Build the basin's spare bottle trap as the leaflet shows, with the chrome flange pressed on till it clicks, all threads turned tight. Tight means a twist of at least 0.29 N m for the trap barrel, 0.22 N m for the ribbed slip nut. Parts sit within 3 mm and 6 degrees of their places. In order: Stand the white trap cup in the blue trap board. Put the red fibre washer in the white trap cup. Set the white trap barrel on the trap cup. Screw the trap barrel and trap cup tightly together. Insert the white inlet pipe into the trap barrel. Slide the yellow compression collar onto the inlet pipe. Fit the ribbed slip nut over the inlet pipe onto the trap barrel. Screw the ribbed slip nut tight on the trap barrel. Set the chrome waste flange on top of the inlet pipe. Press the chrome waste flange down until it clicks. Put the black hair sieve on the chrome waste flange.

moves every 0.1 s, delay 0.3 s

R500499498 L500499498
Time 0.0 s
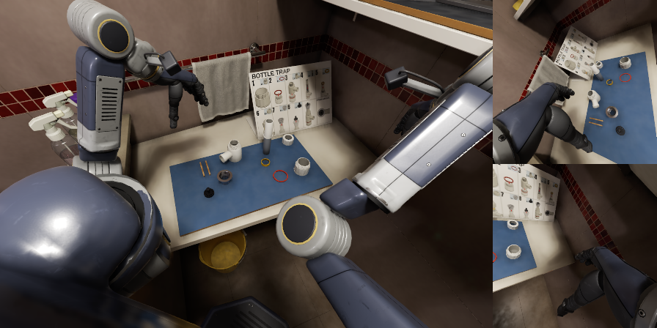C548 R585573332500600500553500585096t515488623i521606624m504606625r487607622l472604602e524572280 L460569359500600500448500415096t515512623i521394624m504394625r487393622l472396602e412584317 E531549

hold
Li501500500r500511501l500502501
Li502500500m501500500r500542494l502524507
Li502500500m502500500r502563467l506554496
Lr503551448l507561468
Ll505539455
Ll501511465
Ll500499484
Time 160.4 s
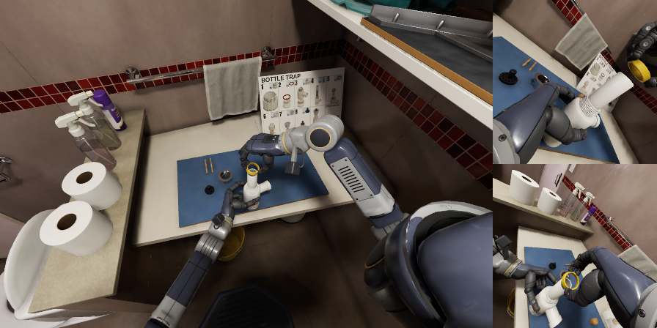C551 R502612339478597505412478543032t515518624i525565626m506566625r490543556l478542551e585609284 L501650339587514547548500412051t515490624i524425626m506424625r490457556l478458551e443627222 E486552

R498504500
R497501501
hold
R498500500
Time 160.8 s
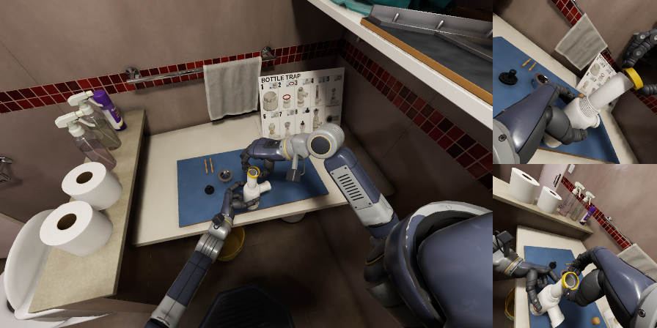C551 R502616338477597506413476543032t516518624i524565626m506566625r490543556l478542551e583612279 L501650339587514547548500412051t515491624i523425625m506424624r490457556l478458551e442627222 E486552

R497501500498500495500
R496503500495500490500
R496503500494500488500
R497503500495500489500t500515498m500496499
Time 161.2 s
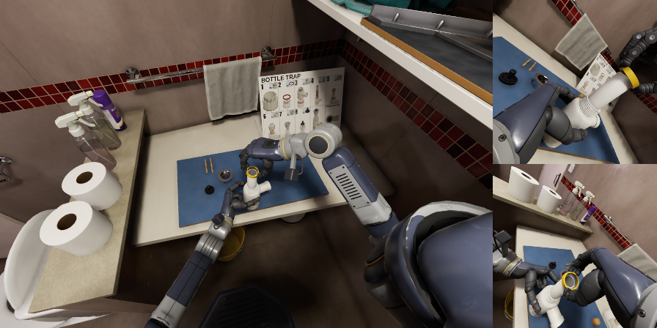C551 R501616339478597506413477543032t516518624i524565626m506565625r490543556l478542551e583612279 L501650339587514547548500412051t515491625i523425625m506424624r490457556l478458551e442627222 E486552

R499503499497500493500
R500504498
hold
hold
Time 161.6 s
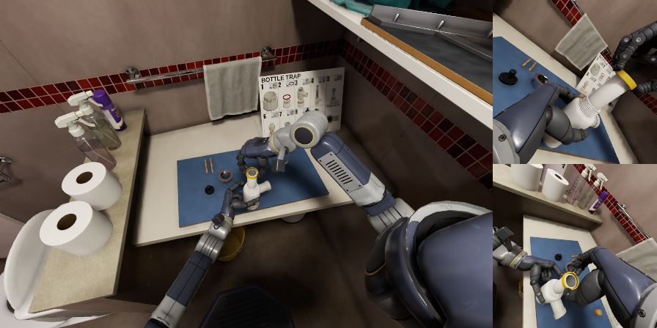C551 R501618339494600498410495544032t515518624i524564626m506566625r490543556l478542551e584605291 L502650339587514547548500412051t515491625i523425625m506424624r490457556l478458551e443627222 E486552

hold
R499507499
R499515499
R500520499e500508490
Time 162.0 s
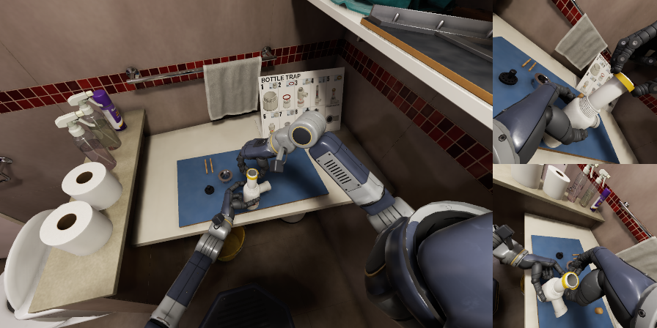C551 R501619339495600497411496544032t514518625i524564626m506566625r490543556l478542551e583605292 L501650339587514547548500412051t515491625i523425625m506424624r490457556l478458551e443627222 E486552

R500523499e499508489
R500521499
R499517499
R499512498t503514497
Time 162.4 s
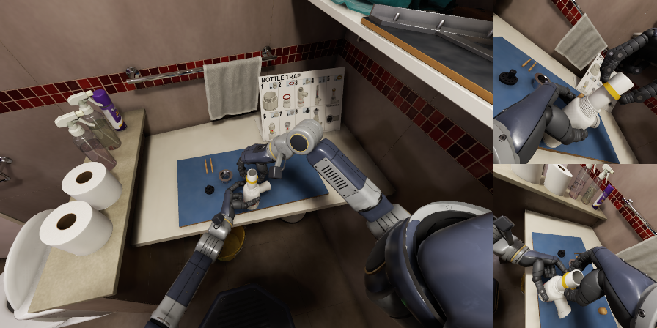C551 R501626339495600497410497544032t514518625i524564626m506566625r490543556l478542551e583607288 L501650339587514547548500412051t515491625i523425625m506424624r490457556l478458551e443627222 E486552

R499508498
hold
R500500499
hold
